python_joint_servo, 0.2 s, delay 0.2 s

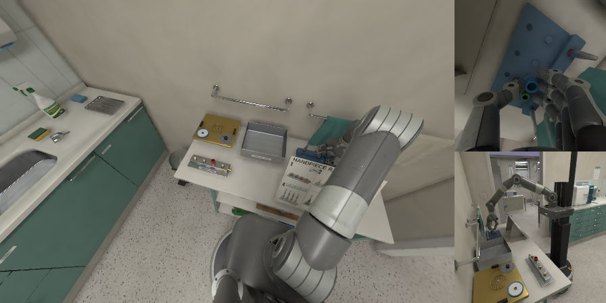R joints 17 55 -7 79 1 51 -73, 689 -231 104, 9 4 -100, 88 46 10, 23, tips 0 -22 175, 30 19 177, 0 25 179, -30 17 177. Torso joints 845. Base. Camera 8 180 904, 54 19 -82, 33 -95 0
arm.servo_j([0.298, 0.960, -0.129, 1.374, 0.023, 0.884, -1.268])
arm.gripper.move(0.023)
arm.move_thumb(0.000, -0.022, 0.175)
arm.move_index(0.030, 0.019, 0.177)
arm.move_middle(0.000, 0.025, 0.179)
arm.move_ring(-0.030, 0.017, 0.177)
torso.move(0.845)
base.move(0.000, 0.000, 0.000)

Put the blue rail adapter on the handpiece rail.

arm.servo_j([0.246, 0.781, -0.066, 1.512, -0.076, 0.942, -1.420])
arm.gripper.move(0.008)
arm.move_thumb(0.000, -0.016, 0.173)
arm.move_index(0.030, 0.020, 0.177)
arm.move_middle(0.000, 0.015, 0.176)
